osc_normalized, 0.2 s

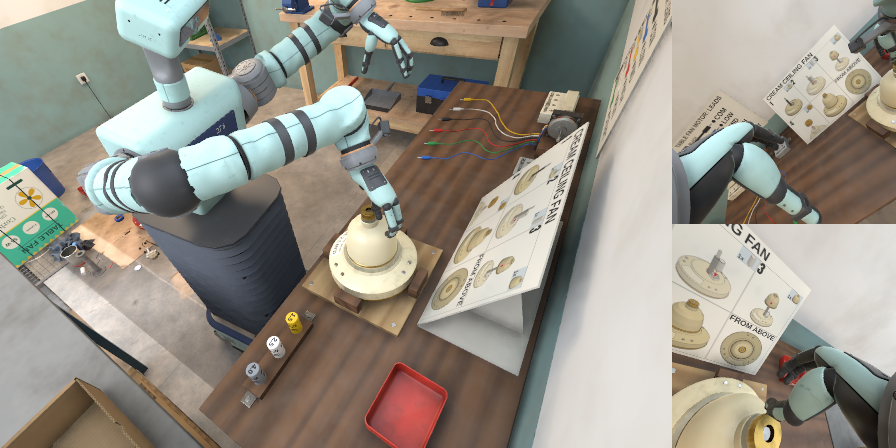R 604 -72 190, -1 0 -100, 80 -60 -1, 30, tips 14 23 103, 20 66 105, 6 66 106. L 488 243 323, 0 0 -100, -100 0 0, 81, tips 13 10 103, 18 -89 104, 3 -90 105. Base. Camera 769 -466 646, -39 57 -72, 89 45 -13

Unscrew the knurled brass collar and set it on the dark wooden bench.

[-0.046, 0.051, 0.001, 0.000, 0.000, 0.000, 0.05, -0.001, -0.021, 0.003, 0.000, 0.000, 0.000, 0.000, 0.000, 0.000, 0.000, 0.000, 0.000, 0.000, 0.000, 0.000, -1.00, 0.000, 0.000, 0.000, 0.000, 0.000, 0.000, 0.000, 0.000, 0.000, 0.000, 0.000, 0.000]
